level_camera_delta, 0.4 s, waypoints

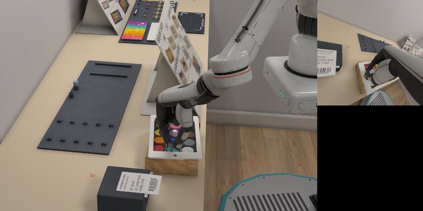R 55 753 1169, -4 100 4, -72 -5 69, 3, tips 22 50 176, 23 83 178, 10 64 89, -14 61 80, -31 59 73. Base. Camera 859, 1 49 87, 100 -2 0

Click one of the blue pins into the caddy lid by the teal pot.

R500504500499500499497t501509498i501491497m500499500r499500500l501500501 B500500500
